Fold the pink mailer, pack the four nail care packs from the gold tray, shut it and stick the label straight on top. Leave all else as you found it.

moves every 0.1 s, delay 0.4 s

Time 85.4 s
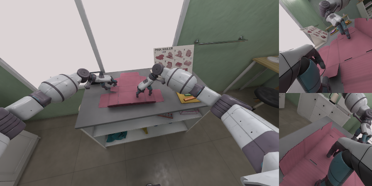C549 R510655379500600500404500474059t526504653i520613654m508554592e610599310 L438648401528594518413533464013t523467634i526420635m508446593e367585282 E492549

L521503504t502501502
L520510504t501504503e506504505
L518514504t500507505
L514516504t500511507
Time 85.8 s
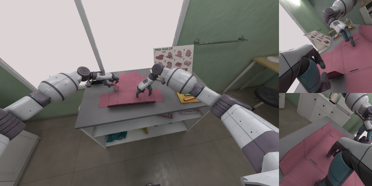C549 R510655379500600501404500474059t526504653i520613654m508554592e609599310 L444642402534592520415539464003t526456629i526420635m508446593e367585281 E492549

L508509504t499508504
Lt499506502
Lt499504501
Lt499502500
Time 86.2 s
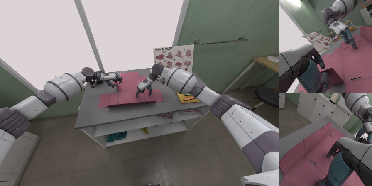C549 R510654379500600500404500474059t526504653i520613654m508554592e609599310 L452644402535591520416540465006t527459632i526420635m508446593e369587283 E492549

Lt499500500
Lt499499499
Lt499498499
L500504503t499497499
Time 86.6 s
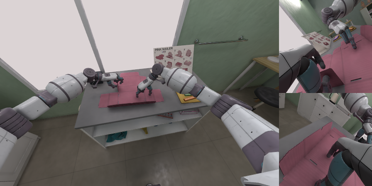C549 R510654379500600501404500474059t526504653i520613654m508554592e609599310 L453644403535591521416541465013t525466635i526420635m508446593e370588283 E492549

Lt499497499
Lt499497499
hold
Lt500498499
Lt500498499
L504504504
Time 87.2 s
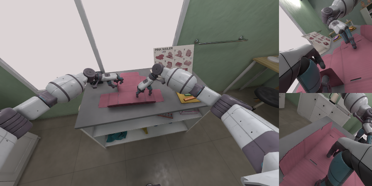C549 R510654379500600500404500474059t526504653i520613654m508554592e609599310 L453644403535591521416541465012t524465634i526420635m508446593e370588283 E492549

L511504505
L518505506t501499499
L522508506
L522512506e512503508
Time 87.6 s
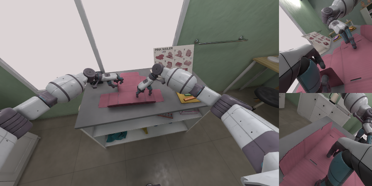C549 R510654379500600500404500474059t526504653i520613654m508554592e609599310 L453645403535591521416541465010t523464633i526420635m508446593e370588283 E492549

L520515505e511504507
L517515505e510506506
L513517503e509508504
L509512504t501501501e507506502
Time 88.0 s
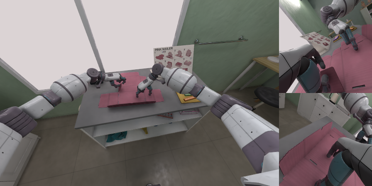C549 R510654379500600500404500474059t526504653i520613654m508554592e609599310 L460646404535591521416541465009t524463632i526420635m508446593e374589286 E492549

L504509503e504503501
L501507503
L501505503
L499501502t500501500
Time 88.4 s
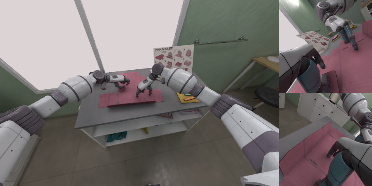C549 R510654379500600500404500474059t526504653i520613654m508554592e609599310 L467651405535591521416540465009t524462632i526420635m508446593e378591288 E492549

L494494502
L487488502t499501500
L481486501
L479485500499501501500
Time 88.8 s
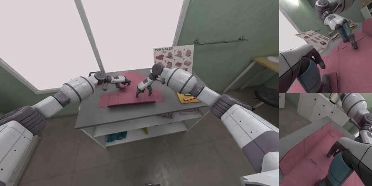C549 R510655379500600500404500474059t526504653i520613654m508554592e609599310 L468653405535591521416540465010t525463633i526420635m508446593e379592289 E492549

L478482500498501503500t500500501e485480498
L480481502497500505500e485474502
L484482502496500507500
L490489501497500506500
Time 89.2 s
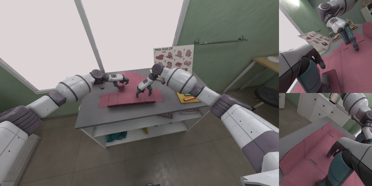C549 R510655379500600500404500474059t526504653i520613654m508554592e609599310 L463648404535591521416540464010t524464633i526420635m508446593e376590287 E492549

L495495503
hold
hold
hold
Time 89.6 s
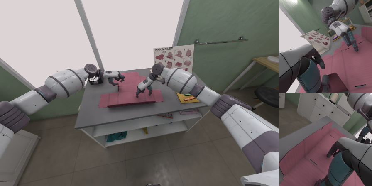C549 R510654379500600500404500474059t526504653i520613654m508554592e609599310 L455639403529594518413533464010t524464633i526420635m508446593e370580287 E492549

hold
hold
L496503497499501500500t500504500i499496500
L490503490498501501500t500508501i499493500
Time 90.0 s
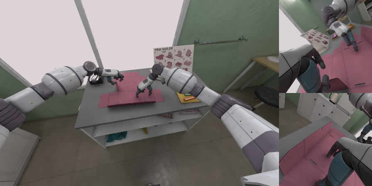C549 R510654379500600500404500474059t526504653i520613654m508554592e609599310 L453637403526595517412531463010t524464634i526420635m508446593e369578287 E492549

L482503481496501503500t500510501i499490500
L476504474495501504500t500508501i499493500
L472505470495502504500t500504499e477489477
L470507469495502503500e477490476
